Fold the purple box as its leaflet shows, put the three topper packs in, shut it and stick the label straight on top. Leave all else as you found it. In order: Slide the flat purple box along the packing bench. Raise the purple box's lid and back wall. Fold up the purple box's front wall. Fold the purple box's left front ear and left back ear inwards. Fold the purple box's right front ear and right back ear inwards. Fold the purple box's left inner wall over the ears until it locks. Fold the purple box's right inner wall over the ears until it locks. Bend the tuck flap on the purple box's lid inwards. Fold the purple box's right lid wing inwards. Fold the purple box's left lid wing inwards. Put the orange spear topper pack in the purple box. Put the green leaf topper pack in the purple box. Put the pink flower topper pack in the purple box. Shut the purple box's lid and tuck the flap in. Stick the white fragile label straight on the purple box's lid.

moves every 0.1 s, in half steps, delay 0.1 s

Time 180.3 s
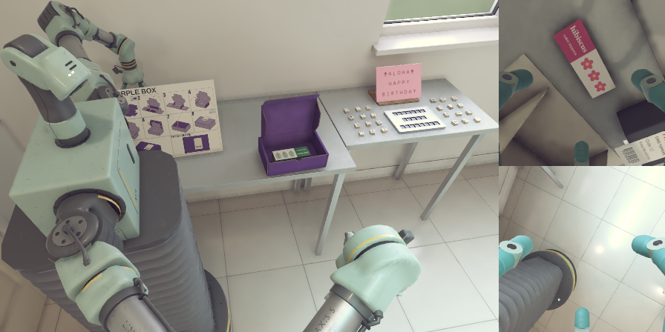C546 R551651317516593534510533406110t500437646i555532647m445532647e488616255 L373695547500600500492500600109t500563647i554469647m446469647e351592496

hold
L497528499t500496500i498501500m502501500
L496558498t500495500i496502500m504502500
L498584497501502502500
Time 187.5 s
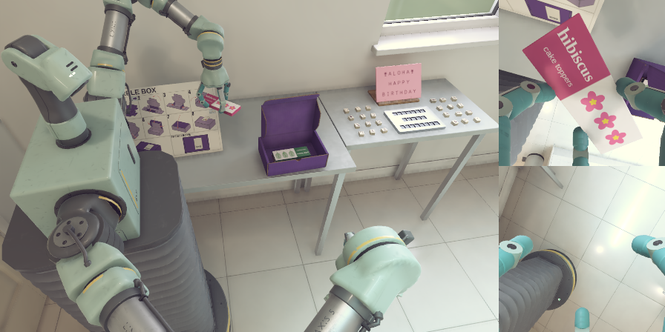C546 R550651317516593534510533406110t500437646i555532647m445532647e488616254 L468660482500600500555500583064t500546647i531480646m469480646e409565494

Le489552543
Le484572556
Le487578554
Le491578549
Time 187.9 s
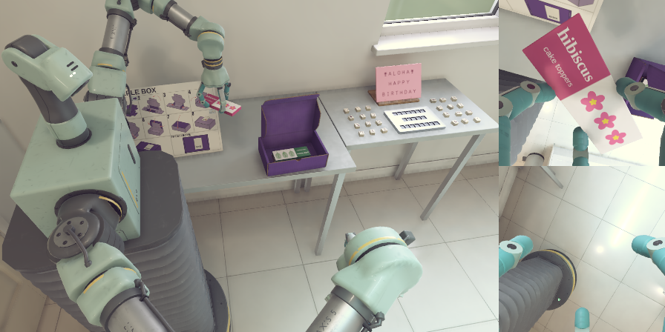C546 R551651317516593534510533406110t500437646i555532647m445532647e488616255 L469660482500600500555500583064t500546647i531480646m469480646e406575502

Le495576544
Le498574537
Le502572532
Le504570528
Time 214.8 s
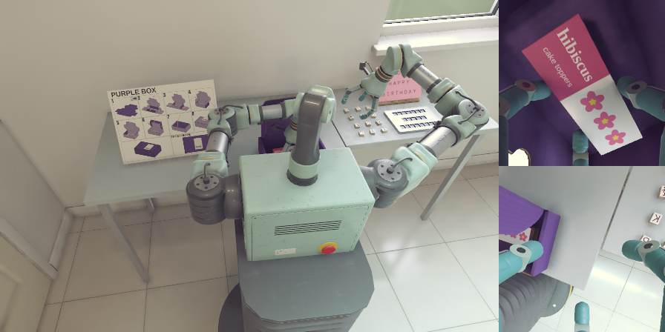C546 R601676500469593521594533497086t500449646i544526647m456525647e654640429 L541719480497600509480491598090t500556647i545473648m455473648e475661455

Rt500497501i495497500m505497500 Li506497499
Rt500508499i483490497m517490497 Lt500501500
Rt500504500i496497500m505497500
Rt500502500i503502500m497502500
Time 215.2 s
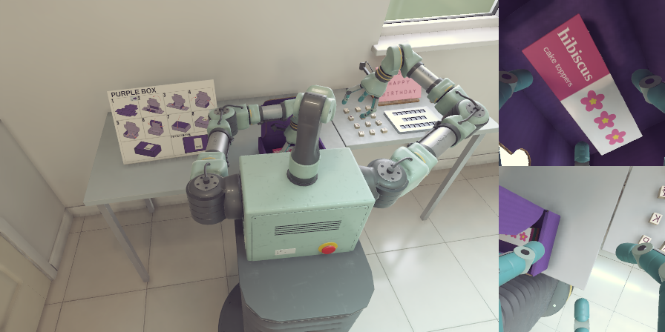C546 R601676500469593521594533497069t500452646i534520646m466520646e654640429 L541719480497600509480491598110t500563647i555469647m445469647e475661455

Ri509505501
hold
Rm497502500
hold
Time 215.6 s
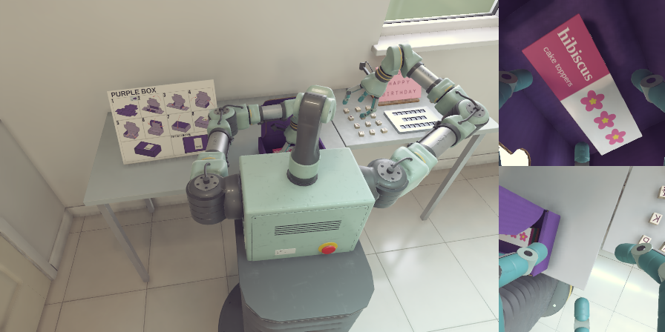C546 R601676500469593521594533497079t500452647i541524646m459524646e654640429 L541719480497600509480491598110t500563647i555469647m445469647e475661455

L499490498
L500452496504500500500e502476503
L500412486507500500500e499448506
L495402451e492444505
L483422415e481458503
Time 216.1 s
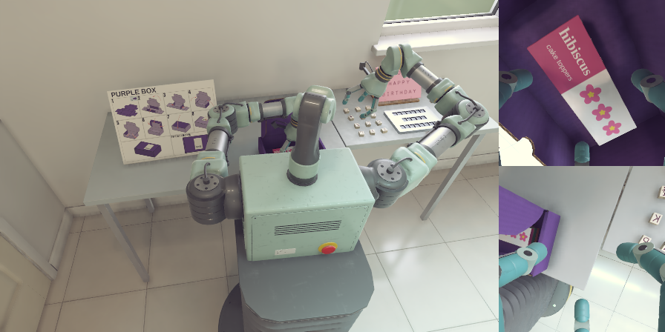C546 R601676500469593521594533497079t500452647i541524646m459524646e654641429 L541711479497599511480489597110t500563647i555469647m445469647e474655456

L464452390e460484500
L442474388
L412488405
L389496424
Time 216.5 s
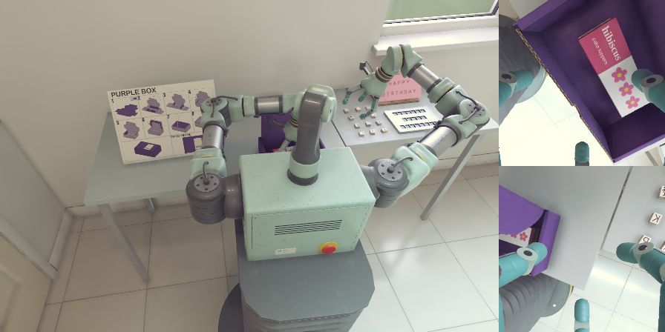C546 R601676500469593521594533497079t500452647i541524646m459524646e654640429 L535703462497599513480487597110t500563647i555469647m445469647e465653456

L372500442498500501500
L366502451
L364502459
L366500470498504501500
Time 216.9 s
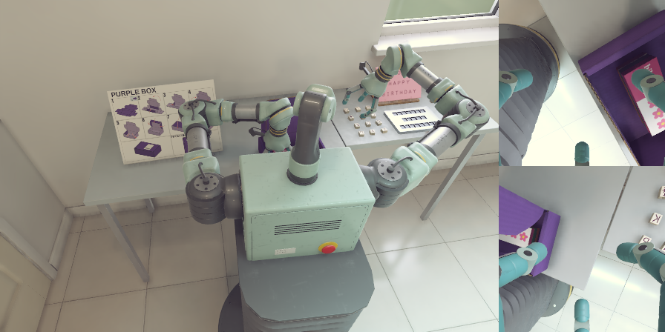C546 R601676500469593521594533497079t500452647i541524646m459524646e654640429 L514703453497599512480487597110t500563647i555469647m445469647e444654451

L383484507493518504500
L406466549489534505500e412462459
Re496502505 L430450591487550506500e445444471
L449442609488558503500
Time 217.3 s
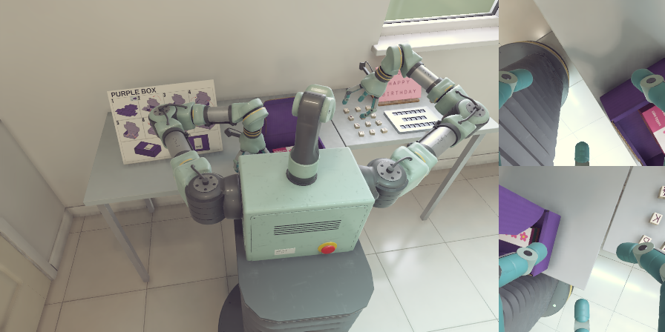C546 R601676500469593521594533497079t500452647i541524646m459524646e654641429 L495700455497600509492491599110t500563647i555469647m445469647e427649444

L465436618491562501500
R494490494499500498500 L476434621496564498500
R479460475496506491500 L486444621498566494500
R460424457491514479500 L491458622501570490500
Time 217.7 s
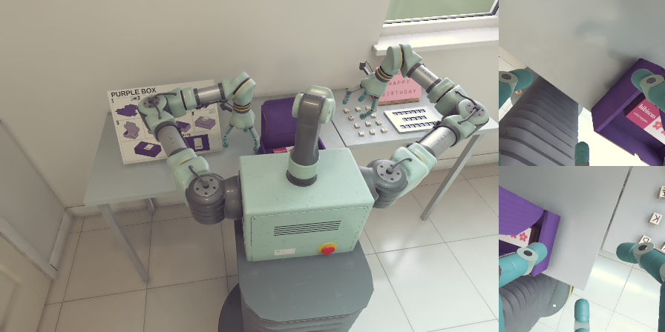C546 R601676500469593521595532497079t500452647i541524646m459524646e653640429 L489690475499600504527496596110t500563647i555469647m445469647e427638443

R436400449488520474500 L498486623502574484500
R416398452484522472500 L501512623504576481500
R396414468482520476500 L508536619506578477500
R381430486480518480500 L514550610507576474500
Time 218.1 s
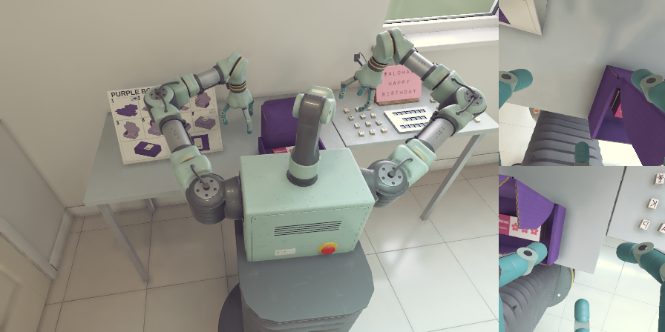C546 R591661492484597517597518484080t500452647i541524646m459524646e644626437 L490688496509600502564492577110t500563647i555469647m445469647e434637447

R372444502480514484500 L524560592510576475500
R367454512482514488500 L530564571511576476500
R364460519484512489500 L535566544514578481500
R365468523485510491500 L537564524515578486500
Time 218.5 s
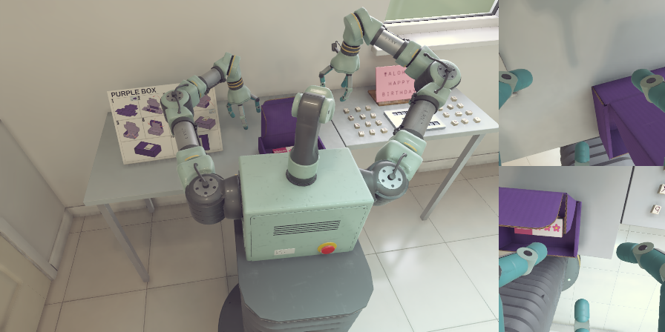C546 R570652493495600506596507474080t500452647i541524646m459524646e622614449 L494698512524597499588478541110t500563647i555469647m445469647e445645452

R364472529487508492500 L538564511516580487500
R366480532487506492500 L538566504515578490500
R366490536488504493500 L540570500515578490500
R370502539488502496500 L538568497516574492500
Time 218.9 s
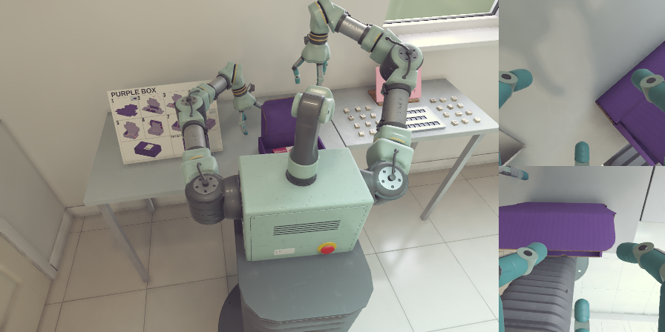C546 R547648498500600497595499469080t500452647i541524646m459524646e595608456 L501710515530595494595470496110t500563647i555469647m445469647e454652454

R375522543492502498500 L527548494512554492500
R390540543494500499500
R424536530497500499500 L504504495
hold
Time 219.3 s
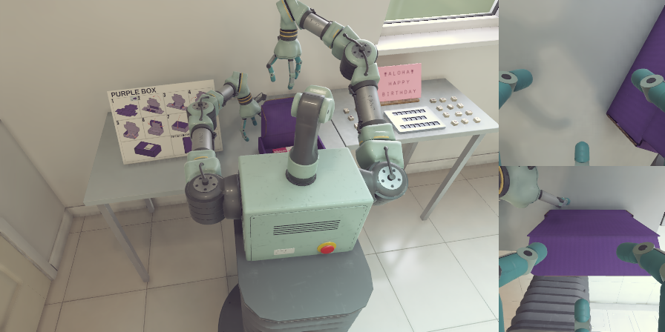C546 R527652505502600491595495469080t500452647i541524646m459524646e567611458 L505718514531595491589468467110t500563647i555469647m445469647e458655455

R491504501
hold
hold
hold
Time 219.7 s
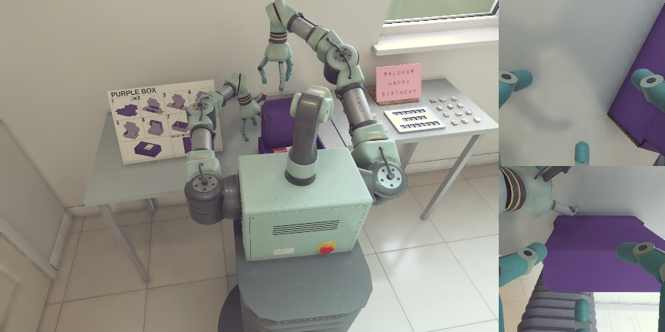C546 R524653507502600491595495469080t500452647i541524646m459524646e565612457 L505718514531595491589468467110t500563647i555469647m445469647e458655455

hold
R503500493 L498498494
hold
hold
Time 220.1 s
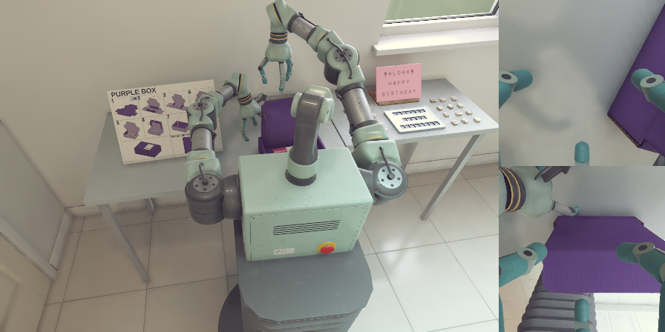C546 R524653507502600491595495469080t500452647i541524646m459524646e566612458 L505718514531595491589468467110t500563647i555469647m445469647e458656455

R504500495
hold
hold
R503520486
R505542475
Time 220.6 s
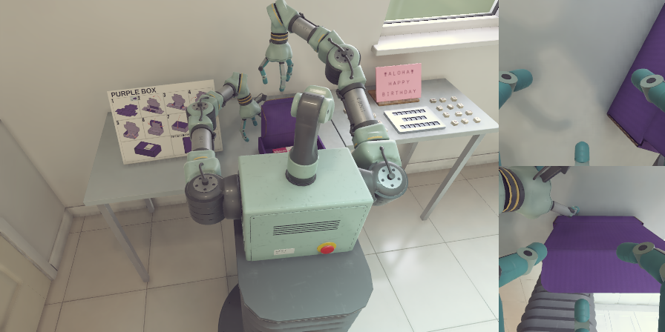C546 R524654507502600491595496469080t500452647i541524646m459524646e567612458 L505718514531595491589468467110t500563647i555469647m445469647e458656455

R508556461e566540524
R512554452e568548525 L507498496
R514540441e567540519 L522502498
R514530434 L542508499
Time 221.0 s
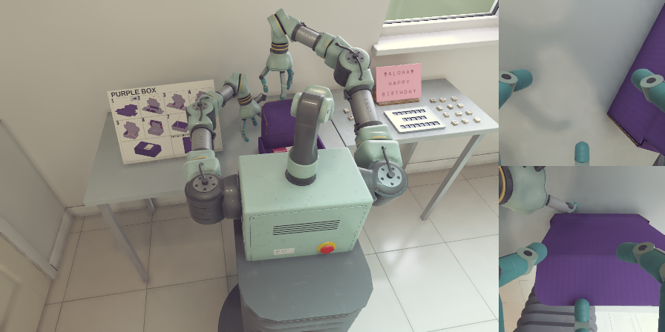C546 R525662501502600492595495469080t500452647i541524646m459524646e579618462 L505718514531595491589468467110t500563647i555469647m445469647e459655455

R515524431 L558510498
R515524431 L565508494
R515528431 L566504484
R514532434m499501501 L557500475
